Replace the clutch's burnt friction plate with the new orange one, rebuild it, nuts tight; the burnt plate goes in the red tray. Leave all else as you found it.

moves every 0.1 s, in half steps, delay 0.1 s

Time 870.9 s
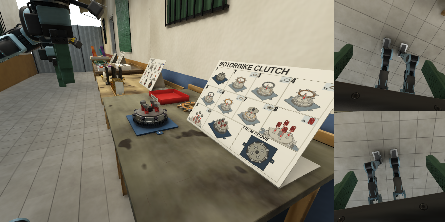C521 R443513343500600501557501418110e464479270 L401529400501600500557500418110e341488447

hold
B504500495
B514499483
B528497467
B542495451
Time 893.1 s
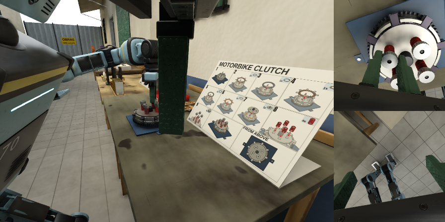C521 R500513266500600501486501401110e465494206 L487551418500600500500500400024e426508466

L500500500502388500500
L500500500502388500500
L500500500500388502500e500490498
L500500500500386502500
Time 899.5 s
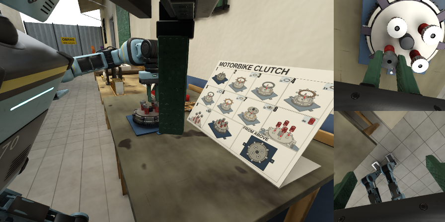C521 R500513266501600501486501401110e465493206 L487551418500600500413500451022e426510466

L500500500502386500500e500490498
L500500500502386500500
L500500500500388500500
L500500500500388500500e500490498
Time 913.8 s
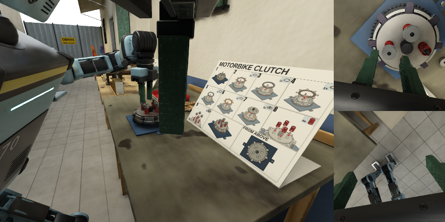C521 R500513266500600501486501401110e465494206 L481546402500600500553500585034e436513461

hold
L498516500
L498530500
L498530500
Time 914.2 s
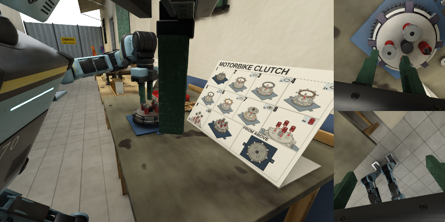C521 R500513266500600501486501401110e465494206 L481547402500600500553500585034e435514461

L498522500
L500514500
hold
L500502500
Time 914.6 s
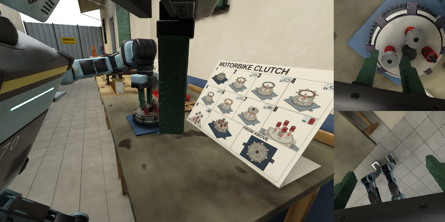C521 R500513266500600501486501401110e465494206 L481552402500600500553500585034e435516462

L500500500500500500476
hold
L500500500
hold
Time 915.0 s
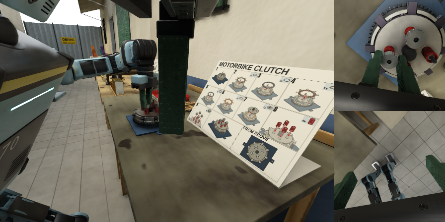C521 R500513266500600501486501401110e465494206 L481552402500600500553500585024e435516462

L500500500500492500500
L500500500500454500500
L500500500500412500500
L500500500500390500500e496492502
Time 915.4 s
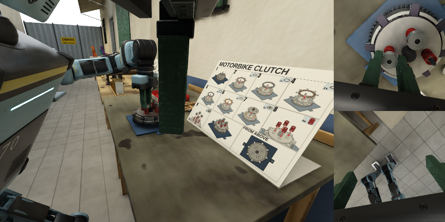C521 R500513266500600501486501401110e465494206 L481552402500600500540500591023e435516462

L500500500502388500500
L500500500502388500500
L500500500502386500500e498488500
L500500500502386500500
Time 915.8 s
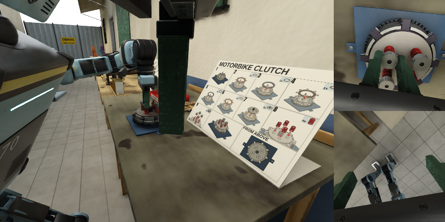C521 R500513266500600501486501401110e465494206 L481552402500600500461500592023e434515462

L500500500502388500500
L500500500500388500500e498490500
L500500500500386500500
L498500500500386500500
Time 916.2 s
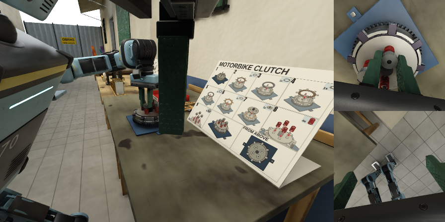C521 R500513266500600501486501401110e465493206 L481552402500600500405500533023e434513462

L498500500500388500500
L498500500500388502500e500488500
L498500500502388502500
L498500500502388500500
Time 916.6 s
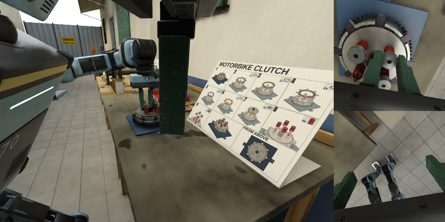C521 R501513266500600501486501401110e465494206 L481552402500600500413500451023e433511463

L498500500500386500500
L500500500500386500500e494488503
L500500500500388500500
L500500500500388500500
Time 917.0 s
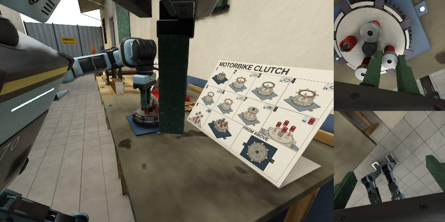C521 R500513266500600501486501401110e465494206 L481552402500600500478500402022e433509463

L500500500500388500500
L500500500500388500500e496488500
L500500500500386500500
L500500500502386500500
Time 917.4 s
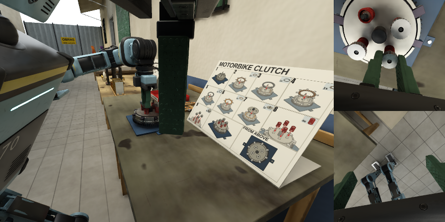C521 R500513266500600501486501401110e465494206 L481552402500600500557500418022e432508463

L500500500502386500500e498490500
L500500500500388500500
L500500500500396500500
L498500500500434500500
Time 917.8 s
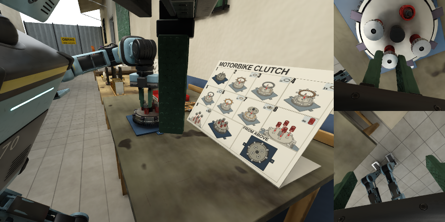C521 R500513266500600501486501401110e465494206 L481552402500600500599500488022e432506462

hold
hold
L498500500500500502500
hold
hold
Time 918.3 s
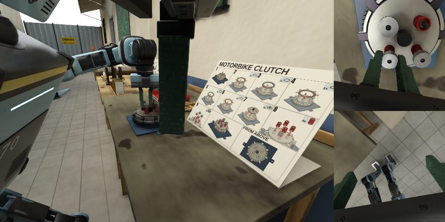C521 R501513266500600501486501401110e465494206 L481552402500600500598500518022e432506462

L498500500500500500510
hold
hold
hold
L502500500500508502500e502494498
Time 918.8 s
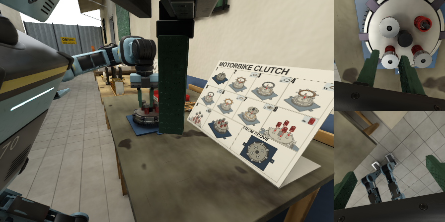C521 R500513266500600501486501401110e465494206 L480552402501600500598500518032e432506463

L500500500500548500500e502498498
L500500500500588500500
L500500500500608500500
L500500500498612500500e500504500
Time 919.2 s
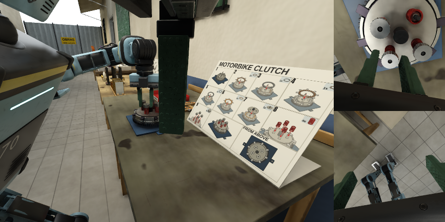C521 R500513266500600501486501401110e465493206 L480552402500600500599500484032e432506462

L500500500498614500500
L500500500500612500500
L500498500500612500500
L500500500500614500500e502506500
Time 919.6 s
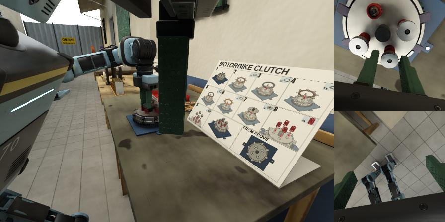C521 R500513266500600501486501401110e465494206 L481552402500600500555500416032e433508462

L502500500500614500500
L500500500500612500500
L500502500498612500500e502508500
L500500502498612500500
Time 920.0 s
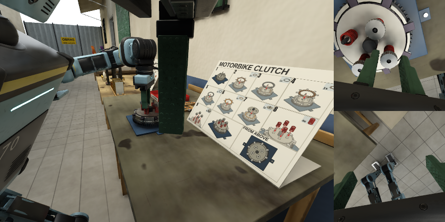C521 R500513266500600501486501401110e465494206 L481552402500600500474500403032e433510462

L500500500500612500500
L500502500500612500500
L500500500500614500500e502506500
L500500500500612500500
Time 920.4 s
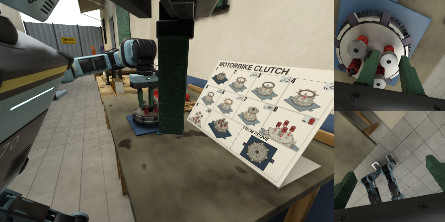C521 R500513266500600501486501401110e465494206 L481552402500600500411500454032e434512462

L500498500500612500500
L500500500500614500500e502506500
L500500500498614500500
L500500500498612500500e500506500
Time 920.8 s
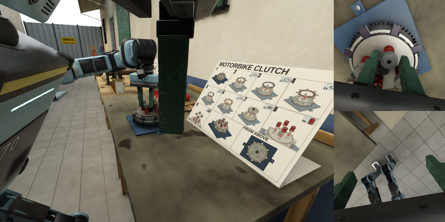C521 R500513266500600501486501401110e465494206 L481552402500600500407500536032e434513462

L500500500500612500500
L500502500500612500500
L500502500500612500500e502508500
L500498500498612500500
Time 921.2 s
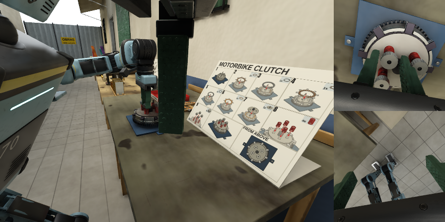C521 R500513266500600501486501401110e465494206 L481552402500600500464500593032e435515462

L500498500498614500500e502502498
L500500500500604500500
L500502500500566500500
hold
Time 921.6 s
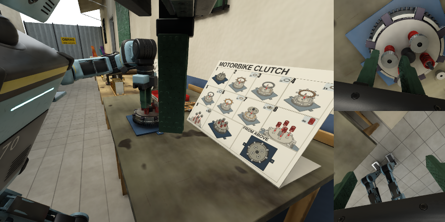C521 R500513266501600501486501401110e465494206 L481552402500600500543500590032e435516462

hold
L500500500500500500478
hold
hold
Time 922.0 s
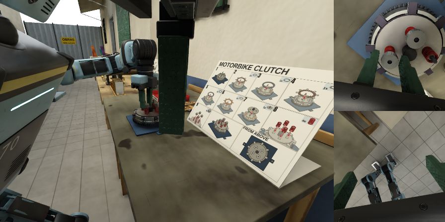C521 R500513266500600501486501401110e465494206 L481552402500600500553500585032e435517462

hold
L500500500500492500500
L500500500500454500500
L500500500500412500500e496492502
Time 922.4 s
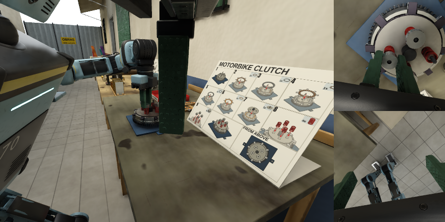C521 R500513266500600501486501401110e465494206 L481552402500600500551500586022e435517462

L500500500500390500500
L500500500502386500500
L500500500502388500500e496490502
L500500500502388500500
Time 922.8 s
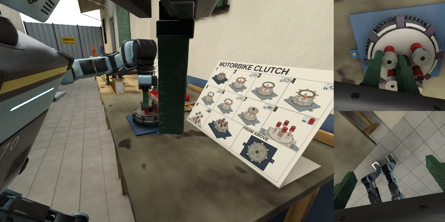C521 R500513266500600501486501401110e465494206 L481552402500600500480500598022e434516462

L500500500502388500500
L500500500502386500500e500492500
L500500500502386500500
L500500500502388502500
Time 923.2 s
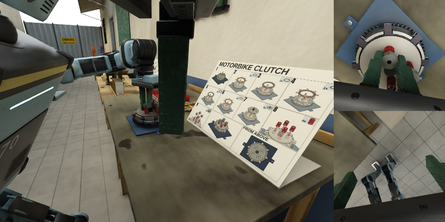C521 R500513266500600501486501401110e465494206 L481552402500600499414501551022e434514462

L500500500502388502500e500490500
L498500500502388502500
L498500500502388502500
L498500500502388502500e500486500
